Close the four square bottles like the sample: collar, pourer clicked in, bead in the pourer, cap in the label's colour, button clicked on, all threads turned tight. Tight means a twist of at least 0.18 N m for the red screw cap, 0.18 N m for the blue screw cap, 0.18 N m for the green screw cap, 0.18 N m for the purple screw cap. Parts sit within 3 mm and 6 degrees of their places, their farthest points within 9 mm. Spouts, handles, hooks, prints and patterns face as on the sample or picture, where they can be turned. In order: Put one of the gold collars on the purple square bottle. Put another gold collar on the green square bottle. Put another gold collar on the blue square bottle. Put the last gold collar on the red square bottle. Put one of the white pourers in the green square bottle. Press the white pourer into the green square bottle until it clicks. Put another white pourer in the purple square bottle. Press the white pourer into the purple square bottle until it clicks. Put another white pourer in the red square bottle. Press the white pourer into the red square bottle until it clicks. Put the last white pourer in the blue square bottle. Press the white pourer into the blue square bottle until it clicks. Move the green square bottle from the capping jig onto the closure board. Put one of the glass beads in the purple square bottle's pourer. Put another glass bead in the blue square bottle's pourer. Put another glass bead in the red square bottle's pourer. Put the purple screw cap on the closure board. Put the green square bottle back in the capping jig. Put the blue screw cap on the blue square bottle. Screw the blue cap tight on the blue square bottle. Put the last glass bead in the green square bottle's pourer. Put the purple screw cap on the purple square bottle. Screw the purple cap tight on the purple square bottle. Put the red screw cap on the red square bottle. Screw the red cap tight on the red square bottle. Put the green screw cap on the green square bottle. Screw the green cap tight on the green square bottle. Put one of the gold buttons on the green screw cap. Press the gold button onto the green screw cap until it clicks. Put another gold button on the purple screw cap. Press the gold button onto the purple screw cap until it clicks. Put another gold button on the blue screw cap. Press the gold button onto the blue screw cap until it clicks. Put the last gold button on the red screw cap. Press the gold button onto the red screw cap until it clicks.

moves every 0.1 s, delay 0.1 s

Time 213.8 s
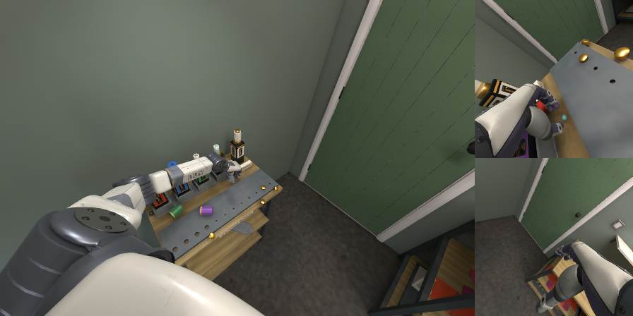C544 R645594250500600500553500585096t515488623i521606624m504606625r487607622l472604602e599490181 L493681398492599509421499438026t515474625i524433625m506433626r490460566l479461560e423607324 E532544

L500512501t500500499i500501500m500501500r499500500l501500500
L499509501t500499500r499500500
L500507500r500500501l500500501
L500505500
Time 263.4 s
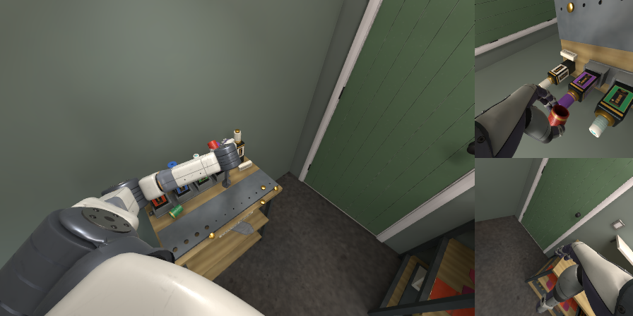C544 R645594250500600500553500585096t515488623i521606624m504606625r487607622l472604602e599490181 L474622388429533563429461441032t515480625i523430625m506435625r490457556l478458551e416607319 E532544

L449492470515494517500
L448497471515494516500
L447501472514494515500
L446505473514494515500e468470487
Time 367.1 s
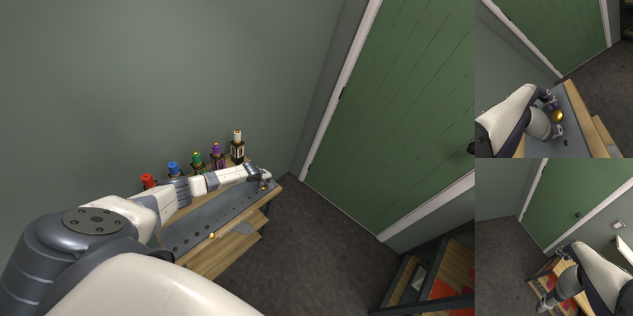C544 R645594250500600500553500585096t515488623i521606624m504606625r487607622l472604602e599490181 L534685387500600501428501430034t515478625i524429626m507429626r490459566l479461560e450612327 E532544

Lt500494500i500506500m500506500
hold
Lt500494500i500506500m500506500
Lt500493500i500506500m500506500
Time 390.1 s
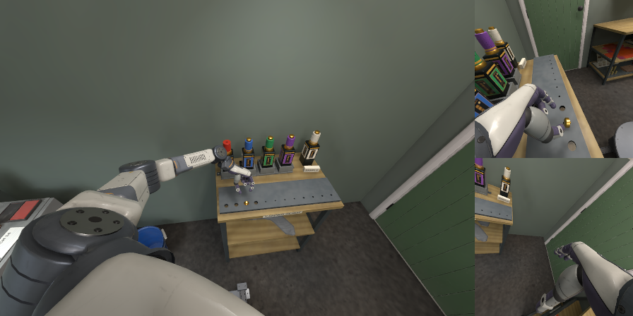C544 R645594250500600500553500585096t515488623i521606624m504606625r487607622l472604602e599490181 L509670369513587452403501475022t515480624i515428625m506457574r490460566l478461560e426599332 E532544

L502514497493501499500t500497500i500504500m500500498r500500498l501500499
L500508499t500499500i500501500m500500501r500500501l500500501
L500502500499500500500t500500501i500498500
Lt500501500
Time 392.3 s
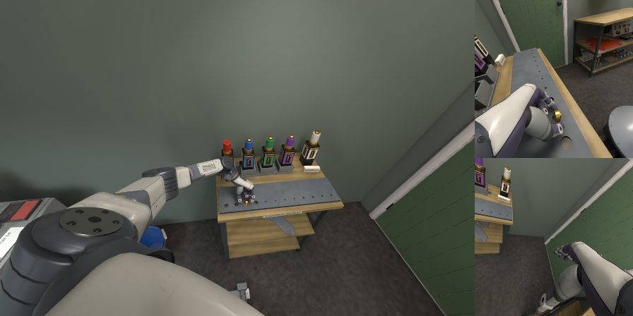C544 R645594250500600500553500585096t515488623i521606624m504606625r487607622l472604602e599490181 L510685364503589454400500493015t516475624i515433626m506457574r490460566l478461560e440606331 E532544

Lt499498500i500501500
Lt500495499i501505499m500500499r500500499l501500499
Li501505498m500500497r500500497l501500497
Lt500494498i501507498
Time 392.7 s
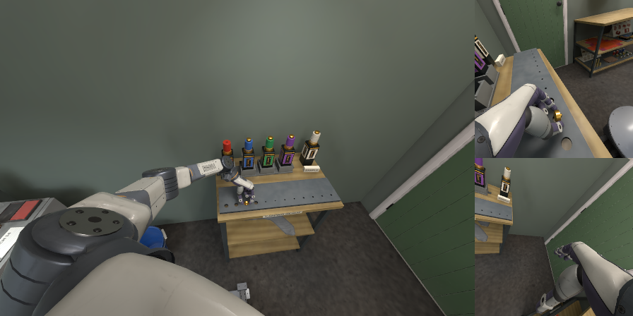C544 R645594250500600500553500585096t515488623i521606624m504606625r487607622l472604602e599490181 L510685364503589454400500493012t516473625i515435626m506456574r490460566l478461560e440606331 E532544

Lm500500497r500500497l500500498
Li500506499m500500497r500499498l500499498
hold
L499499500
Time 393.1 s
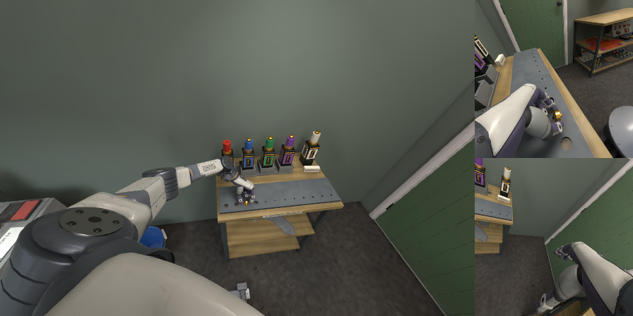C544 R645594250500600500553500585096t515488623i521606624m504606625r487607622l472604602e599490181 L510685364503589454400500493012t516473624i516436626m506456570r490460562l479461556e440606331 E532544

L499491500
L499480501502499501500
L497469506506498502500
L494462510511496504500
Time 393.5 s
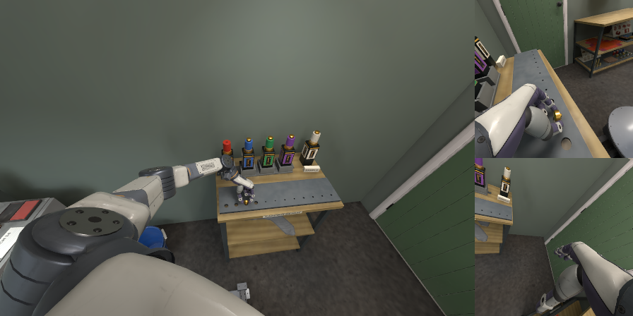C544 R645594250500600500553500585096t515488623i521606624m504606625r487607622l472604602e599490181 L510682363503589454400500492012t516473624i515436626m506456569r490459562l479460555e436605331 E532544

L491457516516494506500
L488454520520492508500
L486454526524490509500
L485454528526489510500
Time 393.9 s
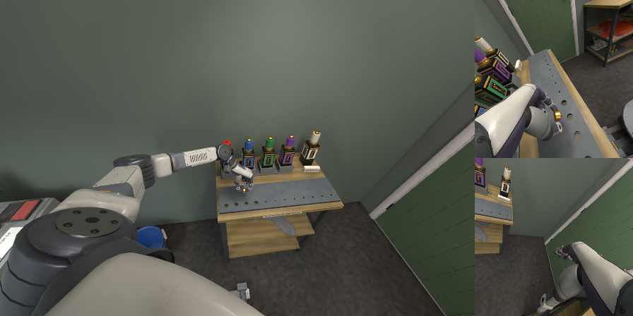C544 R645594250500600500553500585096t515488623i521606624m504606625r487607622l472604602e599490181 L506665371498597475402494483012t516473624i515436626m506456569r490459562l479460555e422593334 E532544

L485456530527489510500
L485459530528489510500
L484461533529488511500
L483462536529488511500
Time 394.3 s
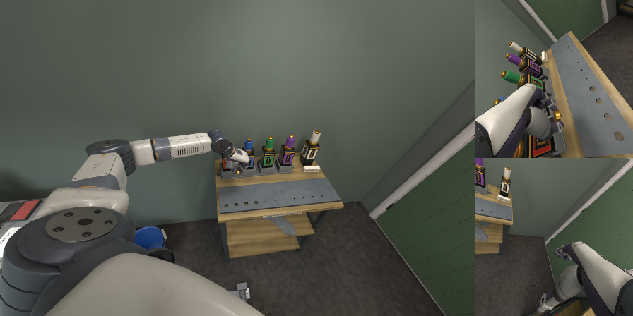C544 R645594250500600500553500585096t515488623i521606624m504606625r487607622l472604602e599490181 L499647384485598512407490465012t516473624i515436626m506456569r490459562l479460555e412581334 E532544

L483463540529488511500e500492503
L483467542527489510500
L484474542523491509500
L486483539518493508500
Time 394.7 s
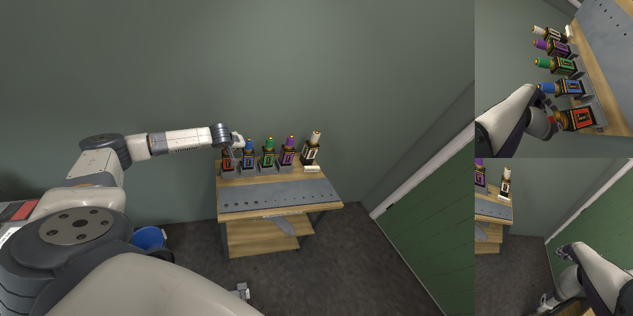C544 R645594250500600500553500585096t515488623i521606624m504606625r487607622l472604602e599490181 L492631401467583545416495447012t516473624i515436626m506456569r490459562l479460555e412578335 E532544

L491492531512495505500
L495499521507497503500
L498501510
hold
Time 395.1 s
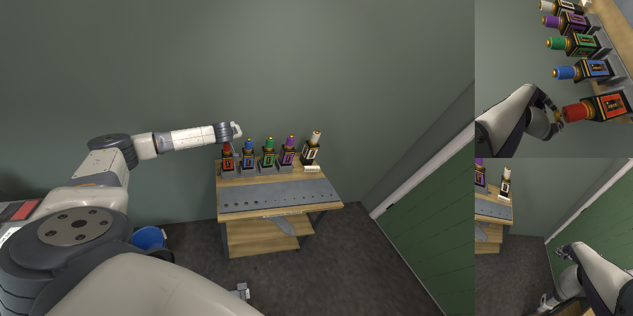C544 R645594250500600500553500585096t515488623i521606624m504606625r487607622l472604602e599490181 L487626415457571556420499440012t516473624i515436626m506456569r490459562l479460555e415579336 E532544

L500501500501500500500
hold
hold
hold
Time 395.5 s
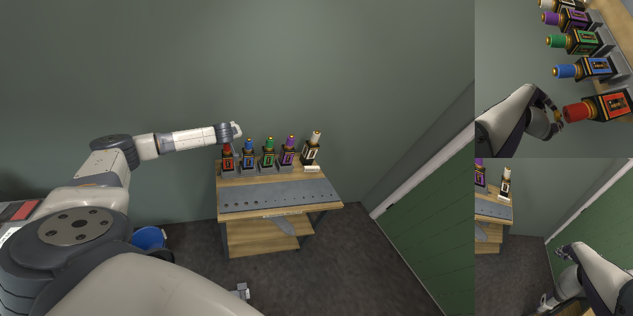C544 R645594250500600500553500585096t515488623i521606624m504606625r487607622l472604602e599490181 L487626416456569557420500439012t516473624i515436626m506456569r490459562l479460555e416580337 E532544

L499503499506501501500
L499505498511503501500
L499507497510503500500
L500507499506502500500
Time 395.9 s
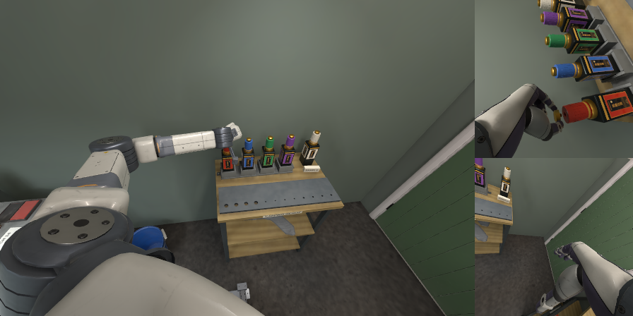C544 R645594250500600500553500585096t515488623i521606624m504606625r487607622l472604602e599490181 L487627415457564563419504441012t516473624i515436626m506456569r490459562l479460555e414581335 E532544

L500507500
L500505500501500500500
L500502500
hold
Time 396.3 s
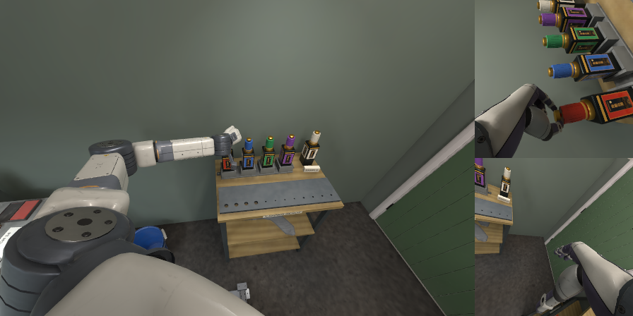C544 R645594250500600500553500585096t515488623i521606624m504606625r487607622l472604602e599490181 L487629415458561567419507442012t516473624i515436626m506456569r490459562l479460555e414583334 E532544

L500500500
hold
hold
Lt500497500i500503499
L500501500t499500500i500501500
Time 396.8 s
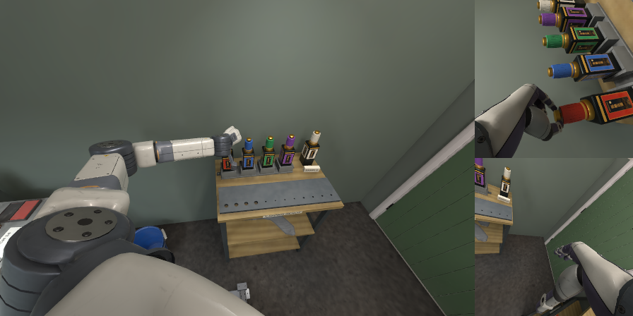C544 R645594250500600500553500585096t515488623i521606624m504606625r487607622l472604602e599490181 L487630415458561567419507442012t516473624i515436626m506456569r490459562l479460555e414583334 E532544

Lt500502500i500498500
L500499500499500499500t500504500i500495500
L499497501492501496500t500507500i500491500m500500501r500500501l500500501
L498495502485501492500t500505500i500493500m500500502r500500502l500500502
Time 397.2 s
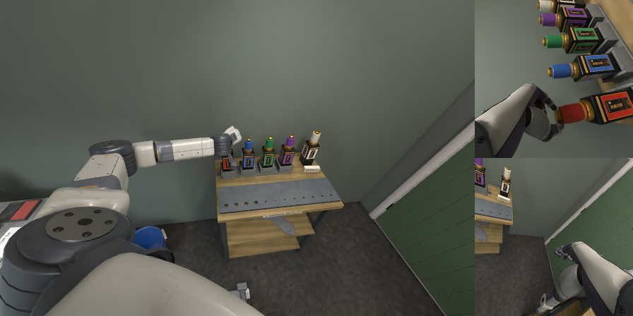C544 R645594250500600500553500585096t515488623i521606624m504606625r487607622l472604602e599490181 L487630415459562566419507443017t515476624i515432626m506456569r490459562l479460555e414583334 E532544

L497494503480501488500t500501500i500497500m500501503l500501503
L497494503477501486500m500501503r500500502
L497493504476501486500m500500502r500500502
L498493504477501486500m500500502r500500502l501500501
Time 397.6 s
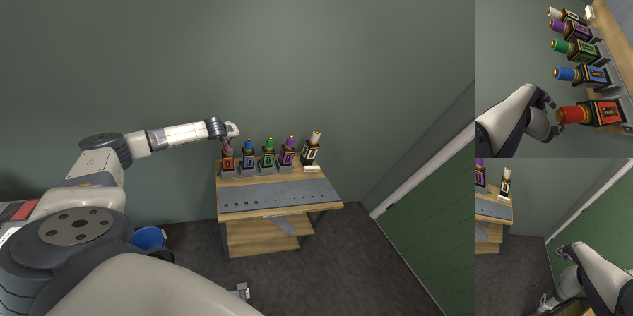C544 R645594250500600500553500585096t515488623i521606624m504606625r487607622l472604602e599490181 L486628416472585545419504442022t515479624i515427626m506457572r490459564l478461558e412577335 E532544

L498494504477501486500m500499502
L498495504476501486500
L498496503477501486500
L499496503480500487500e512499507
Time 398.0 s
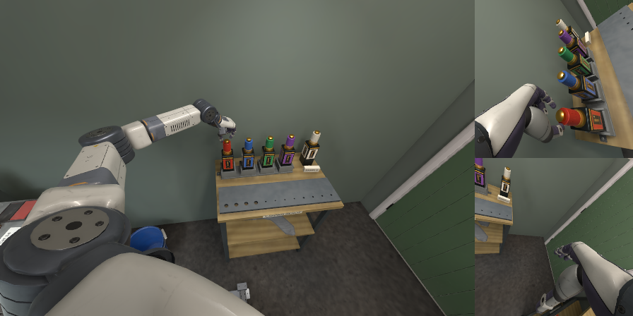C544 R645594250500600500553500585096t515488623i521606624m504606625r487607622l472604602e599490181 L486626416490598515418501442022t515479624i515427626m506457574r490459566l479461559e413574337 E532544

L499498501487500492500
L500499500
hold
hold
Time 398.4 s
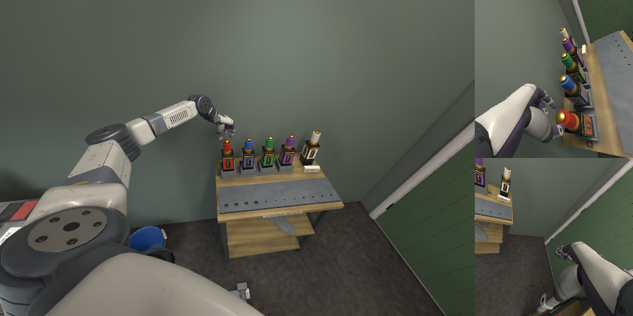C544 R645594250500600500553500585096t515488623i521606624m504606625r487607622l472604602e599490181 L486626416500600500418500443022t515479624i515427626m506456574r490459566l479461559e417574339 E532544

hold
Lt500495500i500507500
hold
Lt500495500i500507499
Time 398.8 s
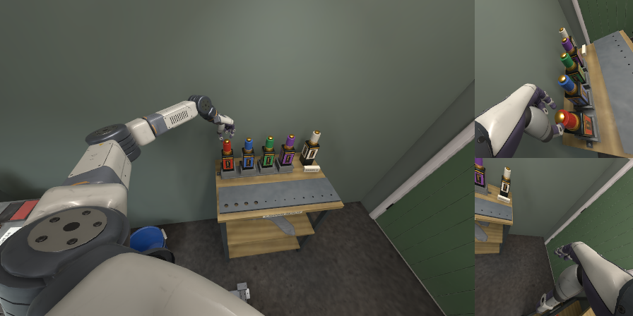C544 R645594250500600500553500585096t515488623i521606624m504606625r487607622l472604602e599490181 L486626416500600500418500442017t515476624i515431626m506456574r490459566l479461559e417574339 E532544

Lt499496500i500507499
Lt499496500i500506500
Lt500496500
Lt500496500i500505500
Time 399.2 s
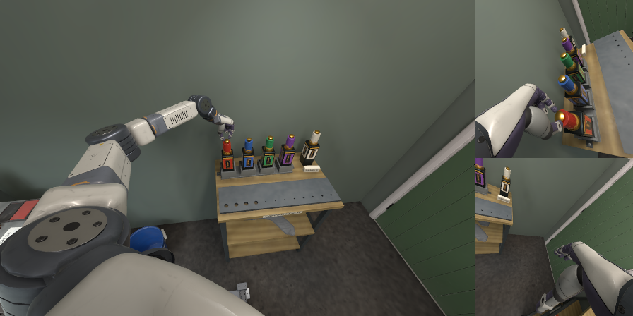C544 R645594250500600500553500585096t515488623i521606624m504606625r487607622l472604602e599490181 L486626416500600500418500442008t515471624i515439626m506456574r490459566l479461559e417574339 E532544

Lt500495500i501506500
Lt500495500i501506500
Lt500495500i501506500
Lt500495500i500505500
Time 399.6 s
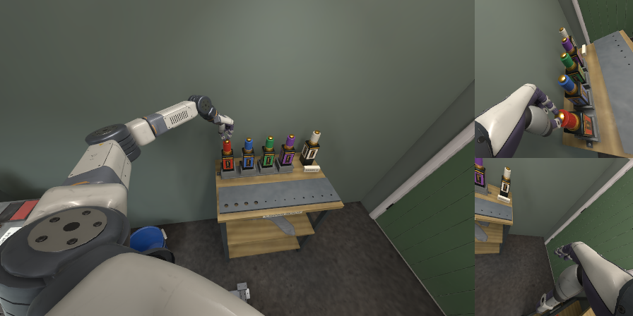C544 R645594250500600500553500585096t515488623i521606624m504606625r487607622l472604602e599490181 L486626416500600500418500442000t515465624i516445626m506456574r490459566l479461559e417574339 E532544

Lt500495500
L500504500t500495500
L500511500t500497500i500501500
L500516500t501491497i502509497m500500499r500500499
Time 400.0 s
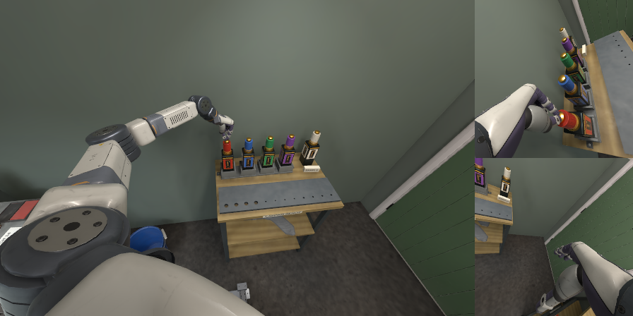C544 R645594250500600500553500585096t515488623i521606624m504606625r487607622l472604602e599490181 L486626416500600500418500442000t515461625i517449625m506456574r490459566l479461559e417574339 E532544

L499521500t501491497m500500497r500500498l500500498
L499525500
L499528501t501492497m500500498r500500498
L499530500l500500499
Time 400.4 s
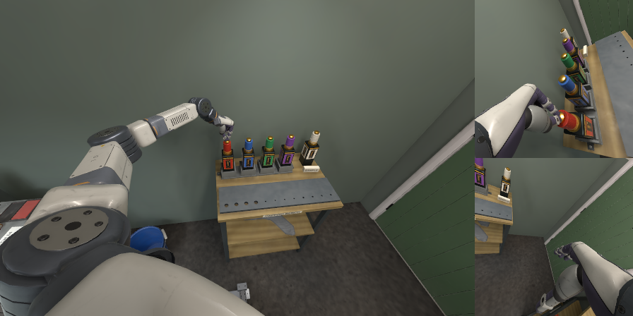C544 R646594250500600500553500585096t515488623i521606624m504606625r487607622l472604602e599490183 L486627418502600502419503442000t515462625i517450625m506456571r490459564l479461558e417575341 E532544

hold
L499525500
L499517500
L499509500
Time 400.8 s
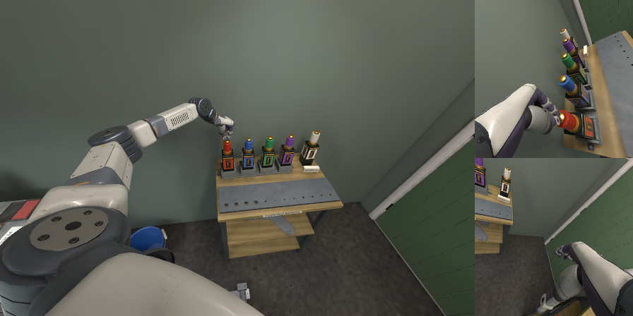C544 R645594250500600500553500585096t515488623i521606624m504606625r487607622l472604602e599490183 L486627418502600502419502442000t515462625i518451625m506456571r490460563l479461557e417576341 E532544

L499503500
L499501499m500500499
L499500499
hold
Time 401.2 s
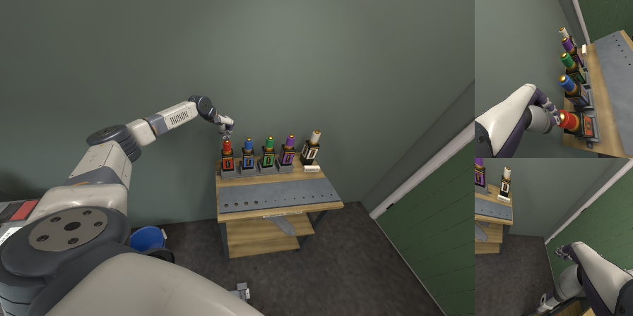C544 R645594250500600500553500585096t515488623i521606624m504606625r487607622l472604602e599490180 L486626416500600500418500442000t515461624i518451625m506456570r490460563l479461557e417575338 E532544

Lt501491497i501508497
L500501500t501490497i501509497r500500499l500500499
Lt501489496i501510496m500500499
Lt501487496i501511496r500499499l500499499
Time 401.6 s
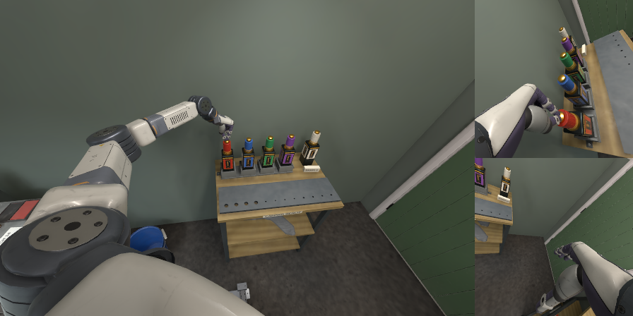C544 R645594250500600500553500585096t515488623i521606624m504606625r487607622l472604602e599490181 L486626416500600500418500442000t515461624i518451625m506456570r490460562l478461556e417575339 E532544

Lt501491498i500505498
hold
Lt502486495i502510496
Lt503481493i503516493m500500498r500500498l501500498
Lt503481493i503517493m500500497r500500497
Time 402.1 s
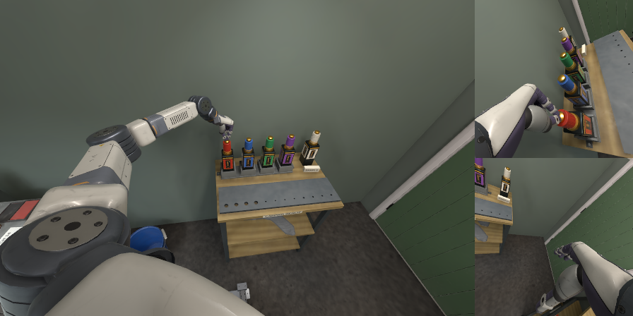C544 R645594250500600500553500585096t515488623i521606624m504606625r487607622l472604602e599490181 L486626416500600500418500442000t514459624i517450625m506456569r490459562l478460556e417575339 E532544

Lt503480492i503518492
L500500500
L500493496t502497499i500501499m500500501r499500501l500500501
L501484490t501529503i498468504m500500505r499500503l500500503
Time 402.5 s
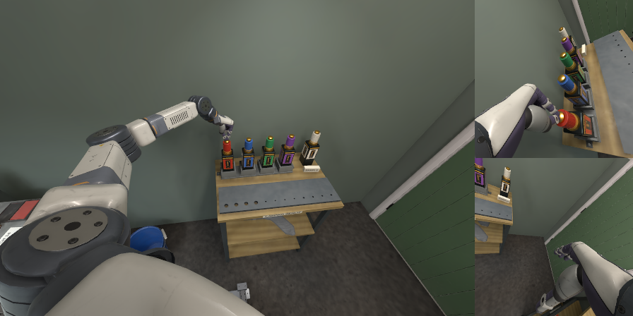C544 R645594250500600500553500585096t515488623i521606624m504606625r487607622l472604602e599490181 L486626416500600500418500442000t513459624i517450625m506456566r490459559l479460554e417575339 E532544

L503476477t501551499i497448499m500500506r500501503l500501503
L504473464t501548497i499451496m500500506r500500502
L505470457i501473495m500500502r500500502l500500502
L506468455m500500502r500500502l500500502e476483487
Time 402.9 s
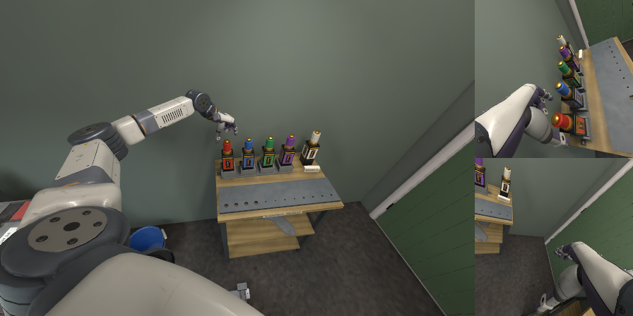C544 R645594250500600500553500585096t515488623i521606624m504606625r487607622l472604602e599490181 L487616405500600500418500442064t515507624i515399625m506456573r490459562l478461557e410571336 E532544

L506469457i500498500r500500502e479483488
L505473460t500501500r500500502l500500501
L504485470l501500501
L503495479
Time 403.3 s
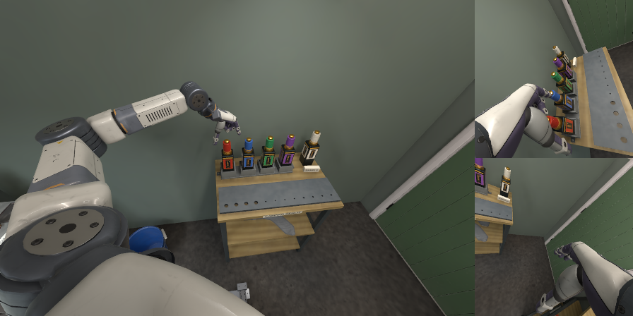C544 R645594250500600500553500585096t515488623i521606624m504606625r487607622l472604602e599490181 L489604388500600501418500442072t515513623i515395624m506457574r490459565l478461559e401565331 E532544

L502501490
L501500497
hold
hold
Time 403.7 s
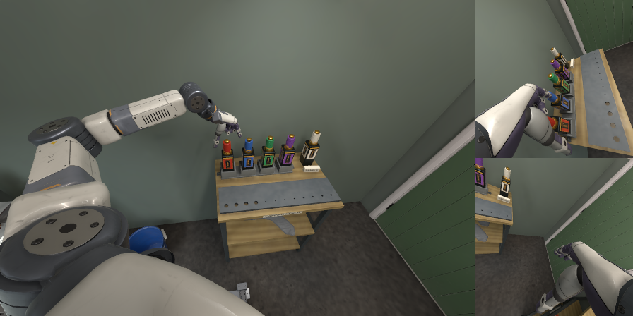C544 R645594250500600500553500585096t515488623i521606624m504606625r487607622l472604602e599490181 L490604384500600500418500442071t515512623i515396624m506456574r490459566l479461559e399564329 E532544

hold
hold
hold
hold
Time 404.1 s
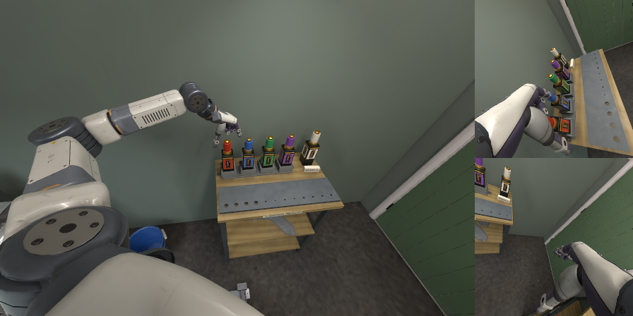C544 R645594250500600500553500585096t515488623i521606624m504606625r487607622l472604602e599490181 L490604384500600500418500442071t515512623i515396624m506456574r490459566l479461559e399564329 E532544

hold
hold
hold
